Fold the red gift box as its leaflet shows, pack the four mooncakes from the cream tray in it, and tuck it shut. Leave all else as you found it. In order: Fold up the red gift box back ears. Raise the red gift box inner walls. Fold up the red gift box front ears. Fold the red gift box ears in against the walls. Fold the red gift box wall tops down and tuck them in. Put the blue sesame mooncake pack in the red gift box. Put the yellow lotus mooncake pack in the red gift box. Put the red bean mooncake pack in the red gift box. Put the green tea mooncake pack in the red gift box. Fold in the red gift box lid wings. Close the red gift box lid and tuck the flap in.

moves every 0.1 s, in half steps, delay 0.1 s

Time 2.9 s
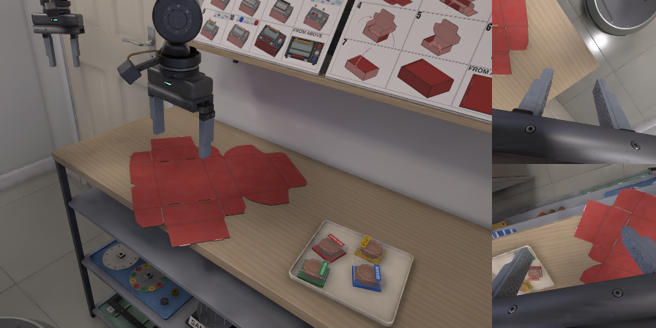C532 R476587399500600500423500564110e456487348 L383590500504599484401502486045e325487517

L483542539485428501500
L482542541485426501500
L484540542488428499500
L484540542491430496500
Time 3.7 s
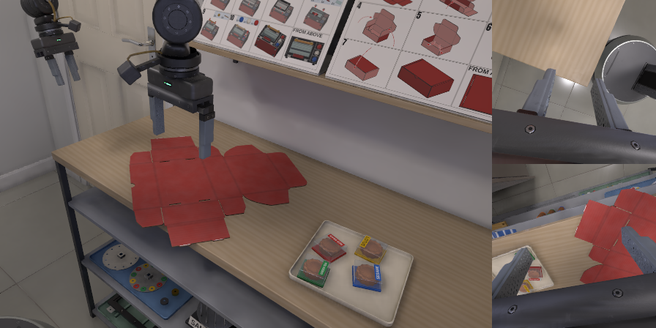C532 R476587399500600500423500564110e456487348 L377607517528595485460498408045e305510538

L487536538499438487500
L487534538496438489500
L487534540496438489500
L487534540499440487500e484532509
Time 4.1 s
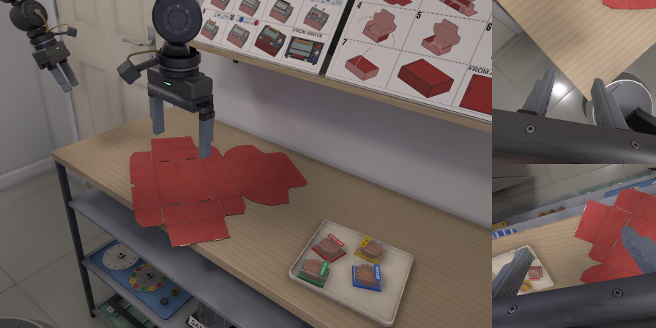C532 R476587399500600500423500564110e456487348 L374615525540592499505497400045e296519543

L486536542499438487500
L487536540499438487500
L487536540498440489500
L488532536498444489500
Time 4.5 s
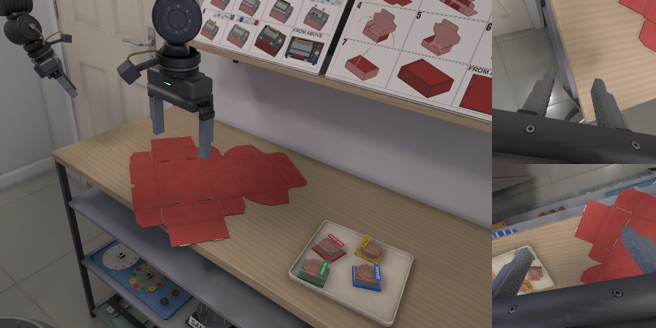C532 R476587399500600500423500564110e456487348 L371623534544588518547494412045e293527545

L493520523499464494500
L498506508500486498500
hold
hold
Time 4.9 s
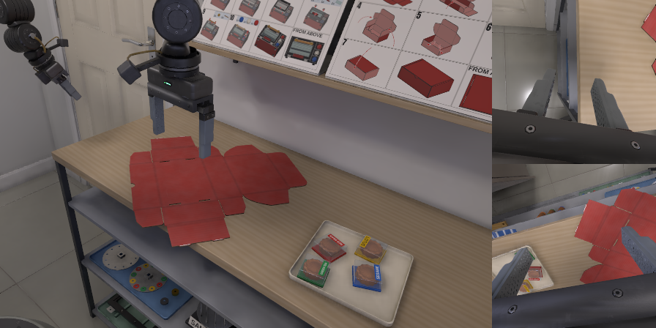C532 R476587399500600500423500564110e456487348 L370626538543586527565491425045e294531545

hold
R500500498
R503500495502500500500
R507502487504500499500
R511504480504500499500
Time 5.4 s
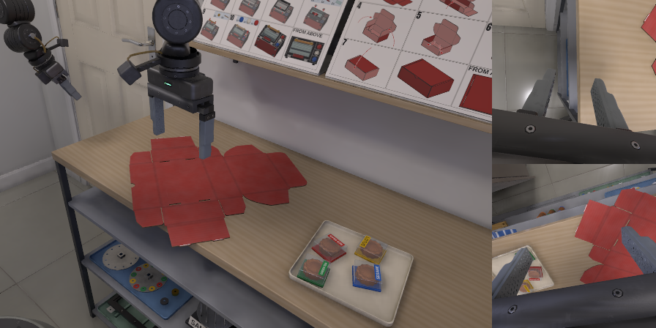C532 R476587399499600500423499564110e456487347 L370626538543586527565491424045e294531545

R512508474506498499500
R513510468508498500500
R514516464510498500500
R512522464510496500500
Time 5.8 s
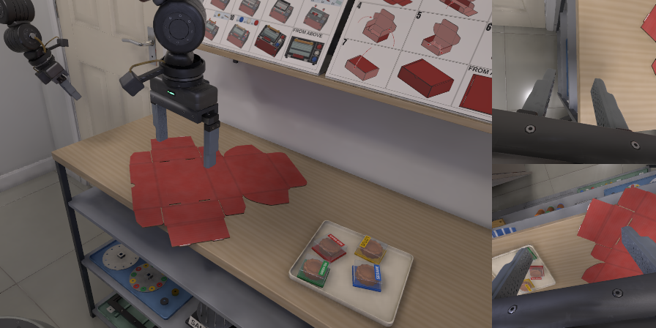C532 R478589394500600505422497563110e456491339 L370626538543586527565491424045e294531545

R509530463512494501500
R505538468514492501500
R500548473516490502500
R491556484518486502500
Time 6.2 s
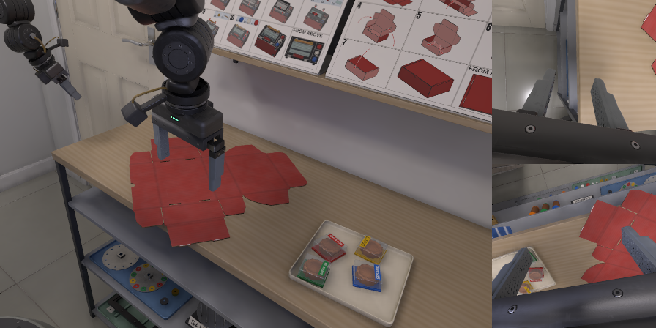C532 R481595386499599514420490559110e455502325 L370626538543586527565491424045e294531545

R484564496518482502500e500590447
R477572511518478502500e505604460
R469576530520474503500e508612475
R460578550522468503500e512614492
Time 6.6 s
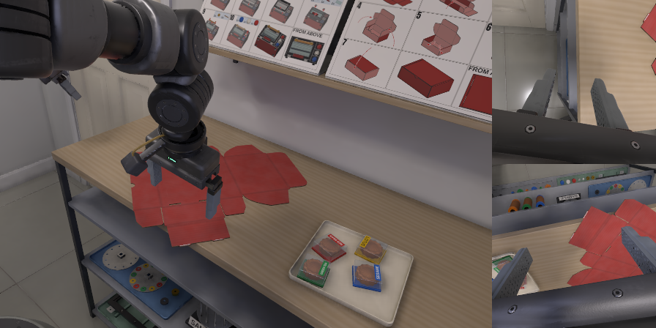C532 R478608385494596527413481546110e455520315 L370626538543586527565491424045e294531545

R453576571522462501500
R443572589523456499500e522620530
R435564604522452495500e525614551
R431552620523446491500e529598570
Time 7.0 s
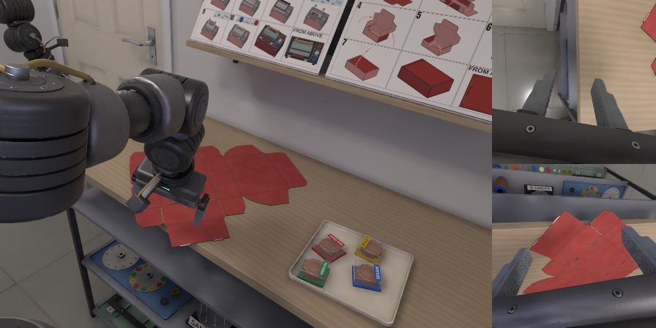C532 R468625399483590539405475517110e459545316 L370626538543586527565491424045e294531545

R421544628521442488500e531590589
R417536631520438484500e533574608
R415526628519434480500e531558622
R414518624518430475500e529540634
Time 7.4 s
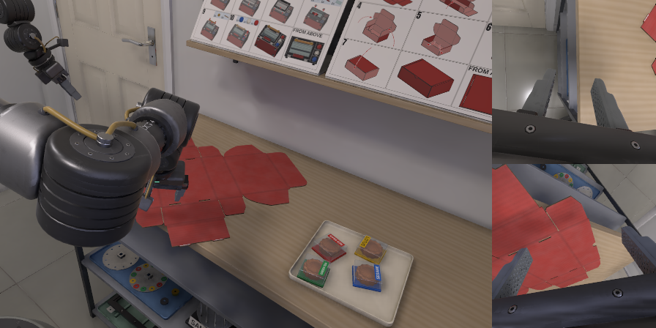C532 R452635425473586544405483473110e465564335 L370626538543586527565491424045e294531545

R416512614515430471500e523522641
R423506603514428464500e518502644
R431502593513428462500e512484644
R442498581510430457500e505468641
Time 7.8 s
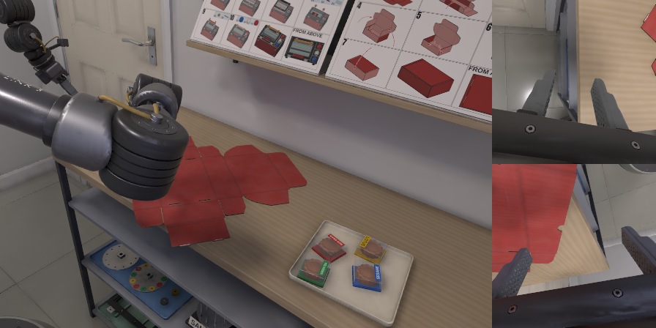C532 R434638450469587538431507428110e470570364 L370626538543586527565491424045e294531545

R455494572508430455500e497452639
R470492561507434452500e489444627
R484488554505438452500e483436617
R495484548503442451500e478434606
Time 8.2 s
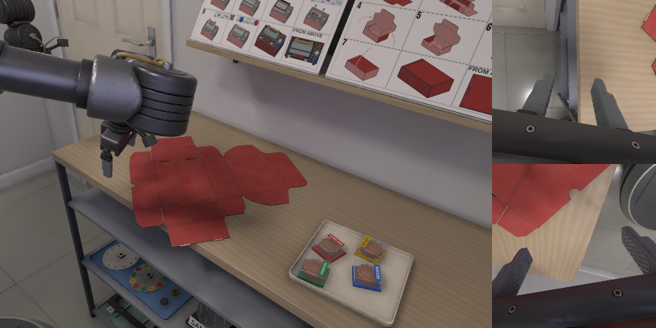C532 R424637465480593531481527406110e470561393 L370626538543586527565491424045e294531545

R505482542503446451500e472428596
R512480536501450453500e471430584
R520476531500456457500e470434569
R522476528499462461500e468440558
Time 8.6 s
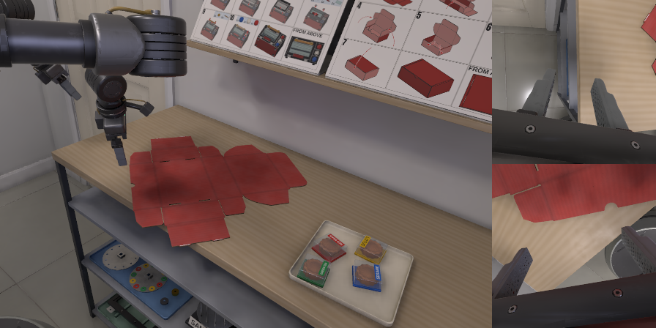C532 R425634474502596529530527409110e464546413 L370626538543586527565491424045e294531545

R523476526500468465500e470446551
R522478521499474469500e473456537
R521480517498480475500e477464530
R516482512498484481500e483468519
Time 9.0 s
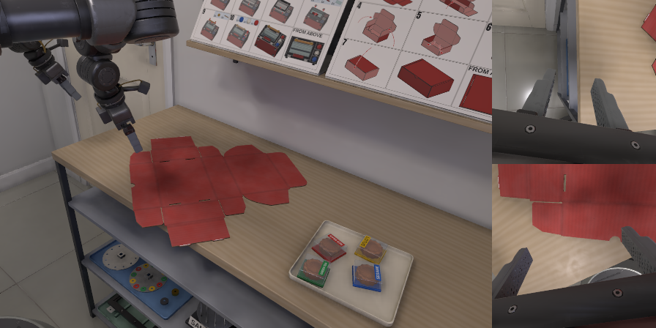C532 R430629480519593531557516419110e458535424 L370626538543586527565491424045e294531545

R511488507499490487500e489480512
Re495490505
hold
R500500500500500500500
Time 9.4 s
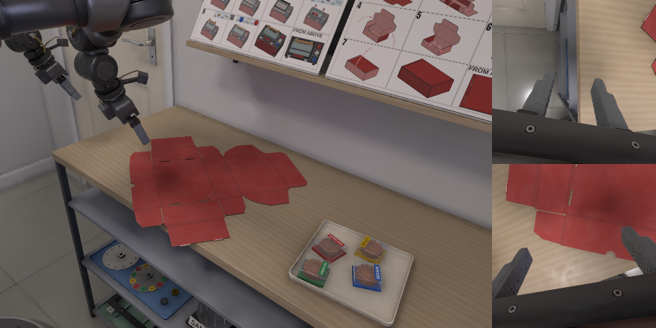C532 R432626482526591532565509424110e455531427 L370626538543586527565491424045e294531545

hold
R500500500
B500500498
B500500491
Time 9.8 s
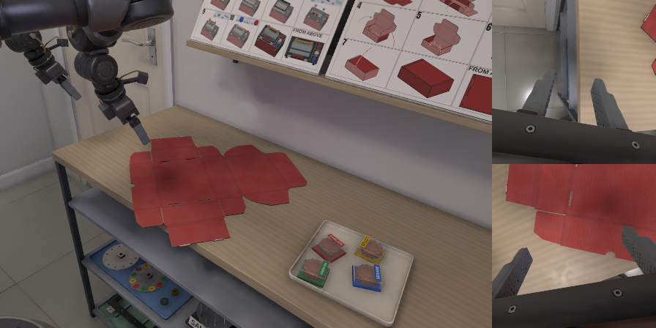C532 R432626482526591532565509424110e455531427 L370626538543586527565491424045e294531545

B500500480
R503500497 L502500498 B500500468
B500500458
B500500449
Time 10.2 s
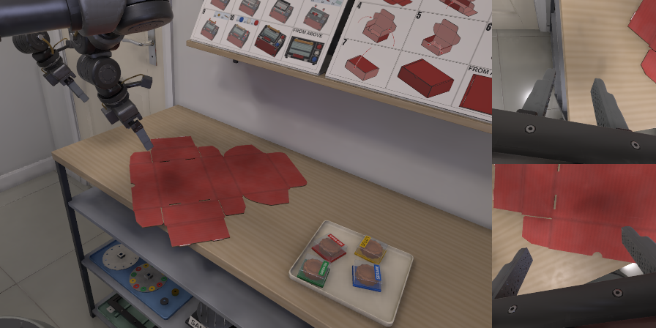C532 R438626474528591530559509420110e456531419 L379626534545586524559491420045e302531546

L503498497 B500500441
R500500498 L500500498500502500500 B500500434
L500500498 B500500429
B500500424
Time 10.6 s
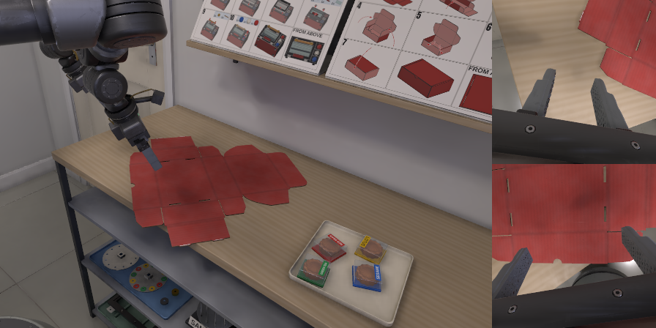C532 R450626450533591525543509410110e458531395 L404626520548586515543491410045e329531547

L502498498 B500500421
B500500420
B500500421
B500500423
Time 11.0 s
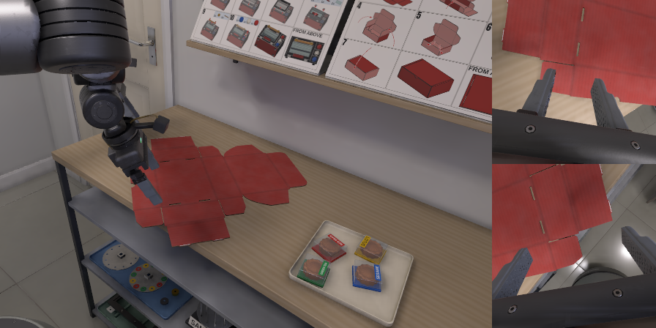C532 R459626418538591516521509403110e454531363 L431626497550586503521491403045e363531541

R498498500 B500500429
B500500435
L498500502 B500500441
L498500502 B500500451
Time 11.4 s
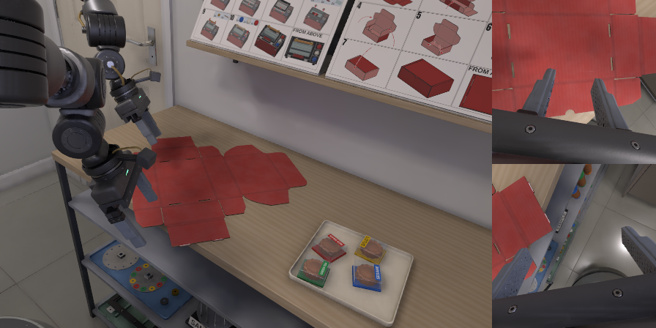C532 R460626388540591508500509400110e443531334 L449626471550586492500491400045e393531527

B500500459
Le500492498 B500500469
R499500504 B500500481
L499500504
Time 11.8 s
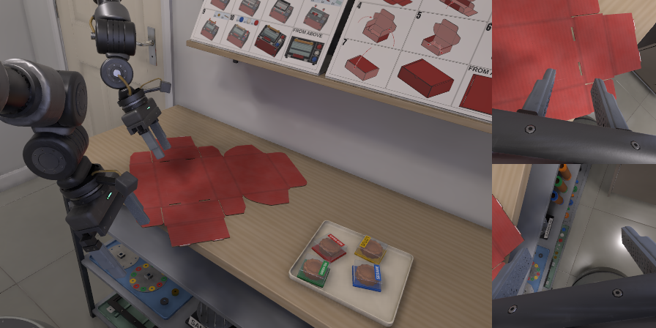C532 R458626372541591504489509401110e434531318 L457626456549586487488491401045e409531517

R501500504 L499500506500498500500 B503500506
B510500522
L499500504 B518501539
R505502505 B524501553
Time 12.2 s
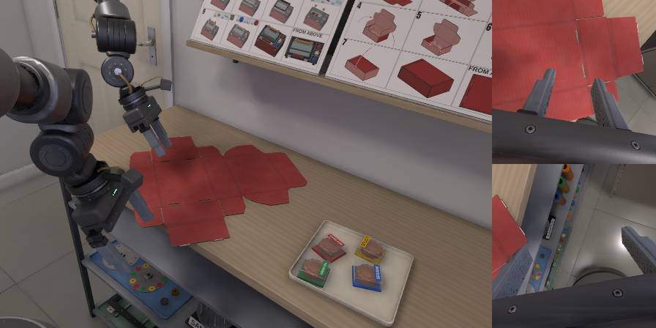C532 R461626377541591505493509401110e437531320 L456625461549586489493492401045e410530518

B528502562
L501502504 B531502568
B532502568
B531502566
